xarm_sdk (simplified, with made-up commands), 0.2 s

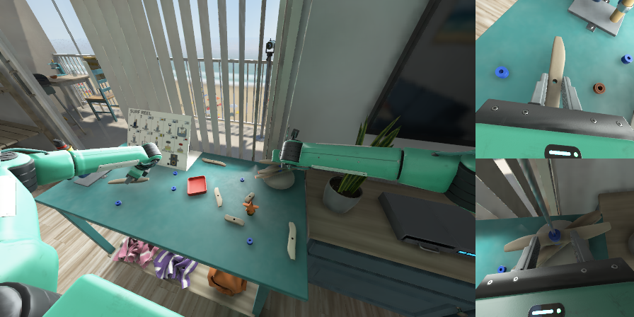R 777 2 146, 72 10 -69, 13 -99 0, 52. L 531 694 53, -26 67 -69, 93 37 0, 24. Base. Head 17 36. Camera 166 29 599, 76 24 -61, 29 -96 0
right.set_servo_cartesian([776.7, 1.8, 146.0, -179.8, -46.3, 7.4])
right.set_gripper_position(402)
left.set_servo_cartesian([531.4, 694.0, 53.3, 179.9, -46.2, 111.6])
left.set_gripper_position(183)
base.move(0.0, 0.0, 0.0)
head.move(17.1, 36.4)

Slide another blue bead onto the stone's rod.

right.set_servo_cartesian([748.3, -0.8, 160.5, -179.8, -46.4, 12.7])
left.set_servo_cartesian([547.6, 652.1, 79.1, 180.3, -46.1, 103.0])
left.set_gripper_position(0)
base.move(0.0, -0.1, 0.0)
